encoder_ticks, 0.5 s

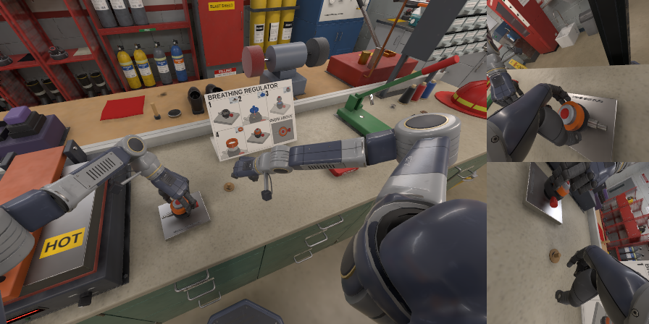R joints 56 87 -120 98 55 -21 2, 528 -208 67, 33 -20 -92, 53 85 1, 36, tips 15 12 125, 15 81 125, 6 44 74, -10 40 66, -21 39 60. L joints 16 78 -95 51 120 -84 -102, 497 47 81, 0 1 -100, 68 74 0, 66, tips 15 -6 125, 24 -87 125, 6 -87 126, -10 -42 60, -22 -39 54. Torso joints 672. Base. Head -22 47. Camera 109 -31 653, 63 -26 -73, -38 -93 0
2688,3040,685,3164,2669,1811,2066,36,15,12,125,15,81,125,6,44,74,-10,40,66,-21,39,60,2232,2931,964,2633,3414,1089,888,66,15,-6,125,24,-87,125,6,-87,126,-10,-42,60,-22,-39,54,672,0,0,2048,1797,2584

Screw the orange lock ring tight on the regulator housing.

2687,3038,684,3162,2669,1812,2066,36,16,12,125,15,81,125,6,44,74,-10,40,66,-21,39,59,2440,2981,837,2981,3296,1571,1556,67,15,-5,125,24,-87,125,6,-88,126,-10,-40,66,-22,-39,59,673,0,0,2048,1797,2583
